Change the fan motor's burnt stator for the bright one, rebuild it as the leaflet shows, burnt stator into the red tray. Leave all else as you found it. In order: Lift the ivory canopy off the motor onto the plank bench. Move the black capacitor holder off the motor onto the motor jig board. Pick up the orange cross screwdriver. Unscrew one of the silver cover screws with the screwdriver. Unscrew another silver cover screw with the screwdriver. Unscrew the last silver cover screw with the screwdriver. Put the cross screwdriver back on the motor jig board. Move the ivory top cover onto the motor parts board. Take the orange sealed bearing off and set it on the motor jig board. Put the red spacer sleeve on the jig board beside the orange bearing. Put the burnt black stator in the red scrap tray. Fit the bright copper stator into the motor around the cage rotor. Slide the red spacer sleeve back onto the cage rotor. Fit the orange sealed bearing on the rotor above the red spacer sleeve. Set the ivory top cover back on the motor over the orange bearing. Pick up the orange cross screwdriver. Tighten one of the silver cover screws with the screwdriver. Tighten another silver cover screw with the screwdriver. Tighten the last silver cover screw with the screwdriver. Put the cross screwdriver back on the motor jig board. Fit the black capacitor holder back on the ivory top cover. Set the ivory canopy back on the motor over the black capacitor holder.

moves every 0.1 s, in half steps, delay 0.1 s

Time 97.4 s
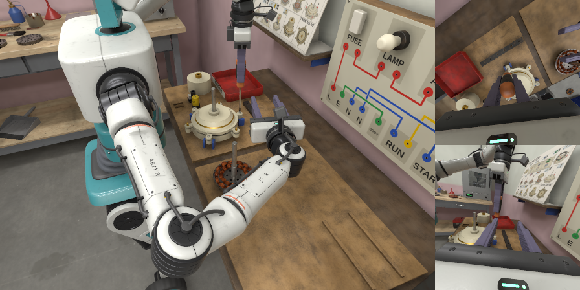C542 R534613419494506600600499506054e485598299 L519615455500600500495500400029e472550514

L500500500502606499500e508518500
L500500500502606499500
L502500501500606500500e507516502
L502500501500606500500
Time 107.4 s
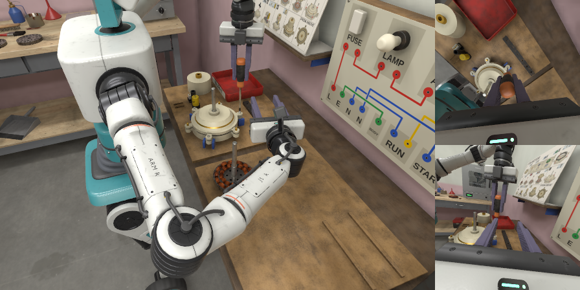C542 R534612419494506600600499506054e485598299 L519614455500600500595500469029e470544511

L501498502500606500500
L502498501501606502500e510522505
L500500500502606499500
L499500498502606499500
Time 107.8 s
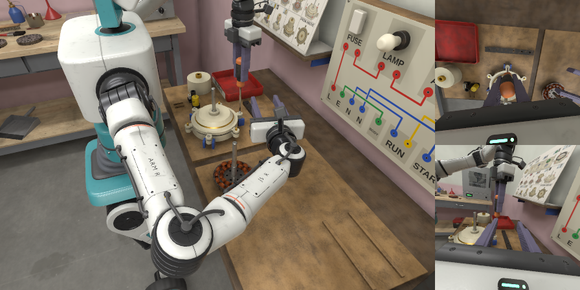C542 R534612419494506600600499506054e485598299 L520614455500600500552500415029e472549513

L501500502500606500500e508520506
L501500502500606500500
L501500502500606500500
L500500500500606500500e506516500
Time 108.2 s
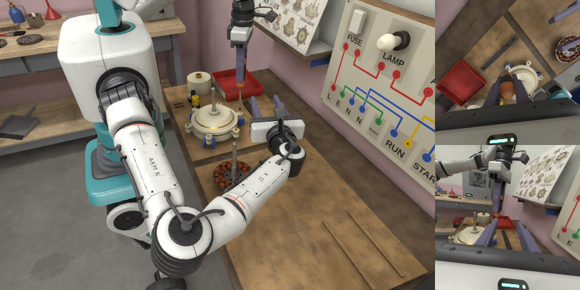C542 R534612419494506600600499506054e485597299 L520614455500600500465500406029e474553515

L501500498502606499500
L501500496502606499500
L502500499500606500500e505516503
L500500500500606500500
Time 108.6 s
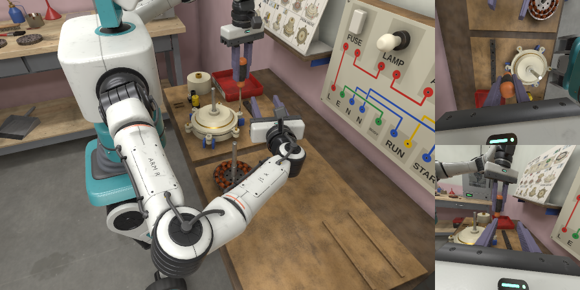C542 R534612419494506600600499506054e485598299 L520614455500600501408500460029e476558514

L501500502500606500500
L502500499500608500500e504514501
L502500499500606500500
L502498499500606500500
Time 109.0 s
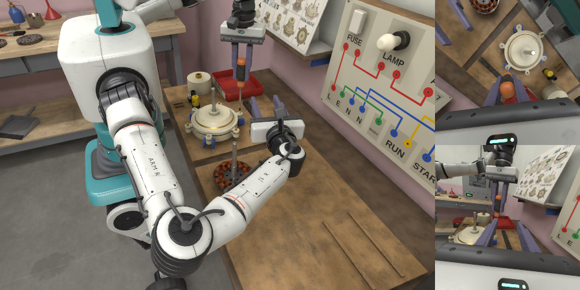C542 R534612419494506600600499506054e485598299 L520615455500600500408500539029e477561515

L500500500500606500500e504512499
L498500501499606498500
L498498501499608498500e501504502
L499500498500600500500e498486499
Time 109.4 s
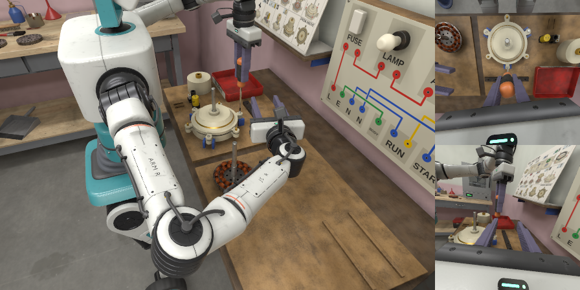C542 R534613419494506600600499506054e485598299 L520615455500600500464500593029e478564515

L499500498500562500500
hold
hold
L500500500500500500500
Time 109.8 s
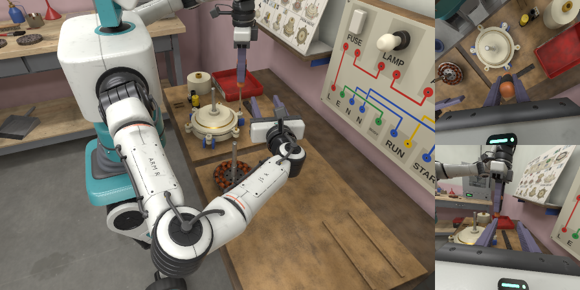C542 R534612419494506600600499506054e485597300 L520614455500600500511500599029e477563515

hold
hold
L500506500
L500512500500492500500
L500510500500456500500
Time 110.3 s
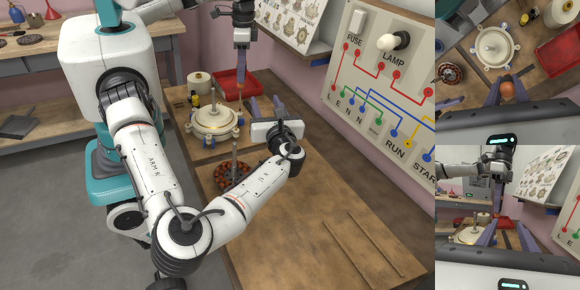C542 R534612419494506600600499506054e485597300 L520615455500600500511500599029e477563515

L500504500500416500500e497484497
L500504500500396500500
L500504500500392500500
L500504500500394500500e496486499
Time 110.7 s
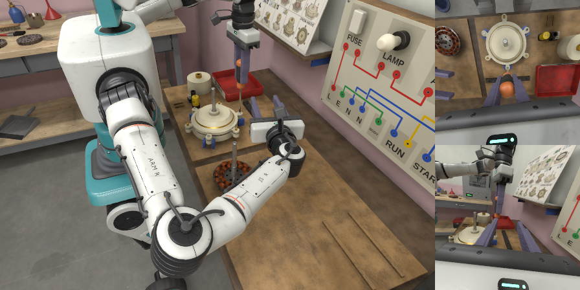C542 R534613419494506600600499506054e485598300 L520616455500600500451500587029e477561515

L500504500500394500500
L500504500500392500500
L500504500500392500500e493480498
L501504502498392501500
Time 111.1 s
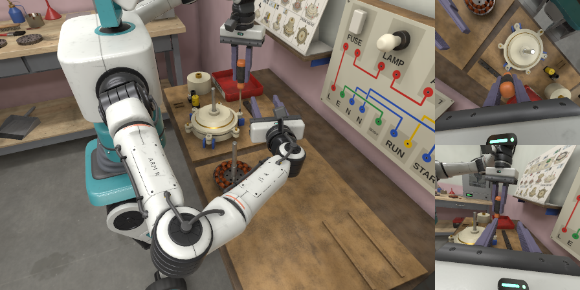C542 R534612419494506600600499506054e485598299 L520616455500600500403500525029e476558515

L501504502498392501500
L498504501500392500500e493482498
L498504501500394500500
L498504501500394500500e492476494
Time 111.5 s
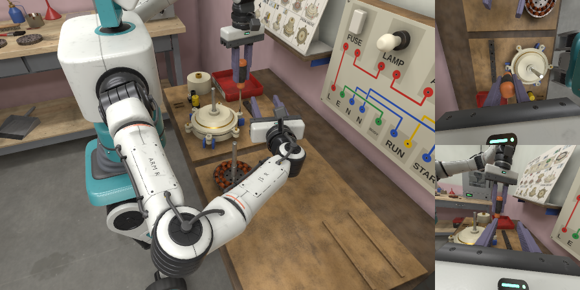C542 R534612419494506600600499506054e485598299 L520616455500600500415500447029e474554515

L498504499500392500500
L498504499500392500500
L499504498500392500500e493478492
L500504500498392501500
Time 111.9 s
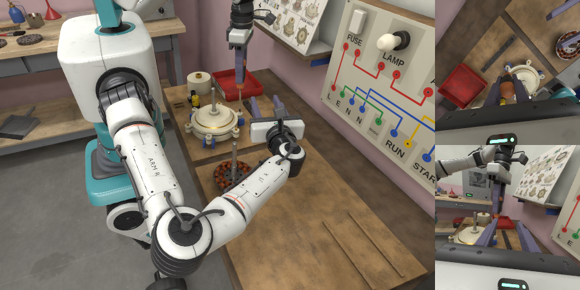C542 R534612419494506600600499506054e485598299 L519616455501600500479501402029e472549514

L500504500498392501500e491476490
L499504498500394500500
L499504498500394500500
L499504498500392500500e490474486
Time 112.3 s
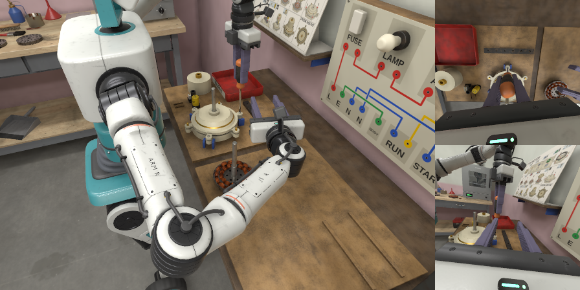C542 R534613419494506600600499506054e485598300 L519616455500600500556500417029e470544511

L501504498500392500500
L501504498500392500500e488472481
L501504498500400500500
L501498498500438500500
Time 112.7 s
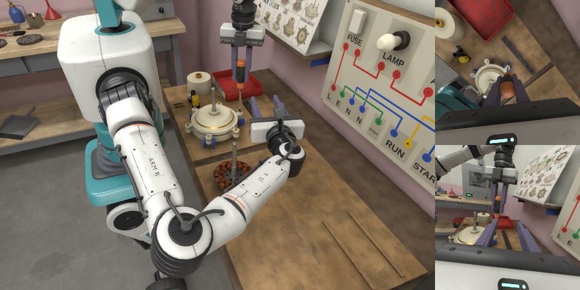C542 R534612419494506600600499506054e485598300 L520616455500600501597500474029e468538508

L498490499499486498500
L499490502498540499500
L499494504498584501500e506518515
L501500502501602502500
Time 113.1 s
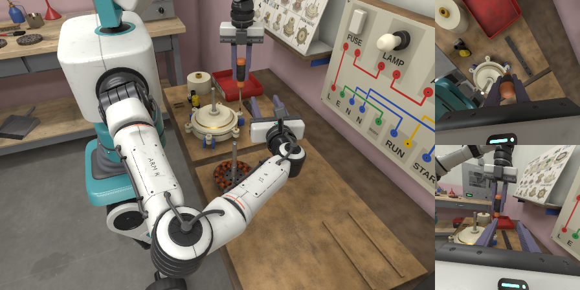C542 R534612419494506600600499506054e485598299 L519614455500600500598500478029e467537508

L499500498502606499500
L501500502500606500500e512524513
L499500502500606500500
L498500501500606500500
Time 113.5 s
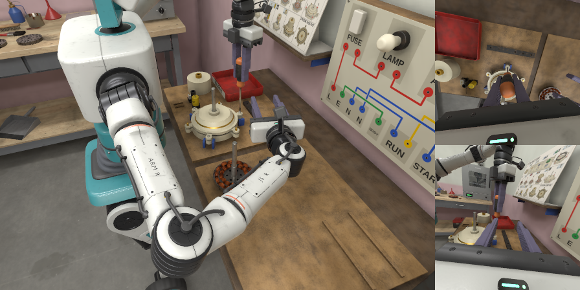C542 R534612419494506600600499506054e485598299 L520614455500600500552500415029e470543511

L501500498502606501500e510522505
L502500499502606501500
L501500502500606500500e508520506
L501500502500606500500
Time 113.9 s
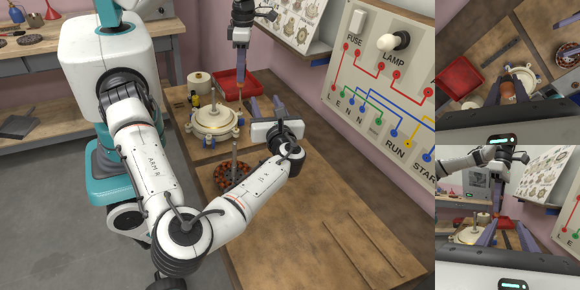C542 R534612419494506600600499506054e485598299 L520614455500600501475500403029e472548513

L502498501500606500500
L500500500500606500500e507518504
L500500500500606500500
L502500501500606500500
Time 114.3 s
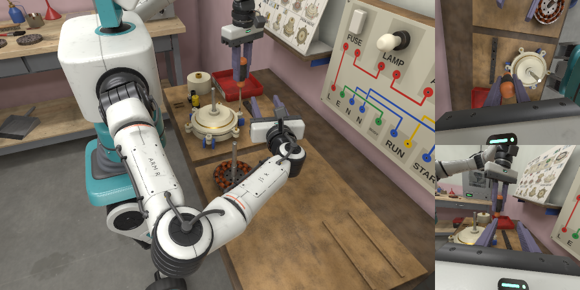C542 R534612419494506600600499506054e485598299 L520614455500600500413500451029e474553514

L502500499500606500500e506514500
L502500499500606500500
L499498498500608500500
L500500500500606500500
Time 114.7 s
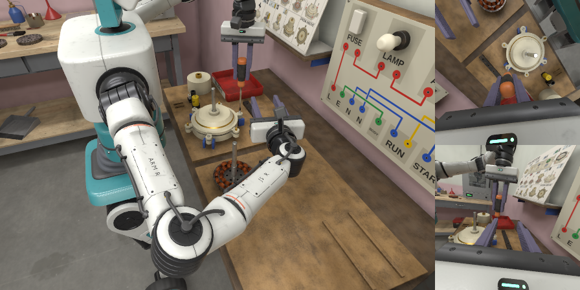C542 R534612419494506600600499506054e485598299 L520614455500600500404500529029e475557514

L498500501499606498500e504512501
L498500501499606498500
L501500498500606500500
L499500498500606500500e507512496
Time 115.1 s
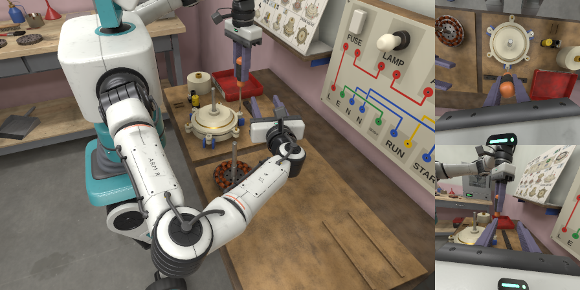C542 R534612419494506600600499506054e485598299 L520614455500600500455500589029e476561515

L499500496502600499500
L500506500500562500500
L500514500500514500500
L500510500500460500500
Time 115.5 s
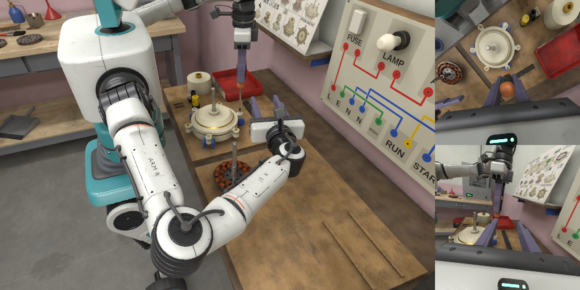C542 R534612419494506600600499506054e485598299 L520615454500600500510500600029e478564514

L500504500500418500500e496486501
L500504500500398500500
L500504500500394500500
L500504500500394500500e494484500
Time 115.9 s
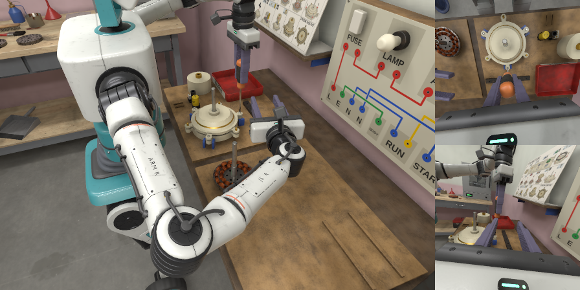C542 R534612419494506600600499506054e485597300 L520616455500600500461500592029e477562515

L500504500500394500500
L500504500500394500500
L501504504498394501500e494484502
L501504502498394501500
